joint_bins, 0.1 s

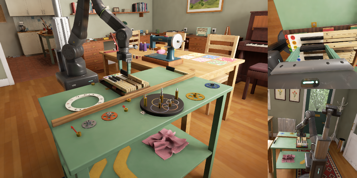R joints -36 34 97 2 51 -55, 435 204 91, -4 0 -100, 100 0 -4, 89. Torso joints 421. Base. Camera 1339 -357 410, -75 52 -39, 59 81 -4

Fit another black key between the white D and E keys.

128 130 129 128 125 128 182 128 128 128 128
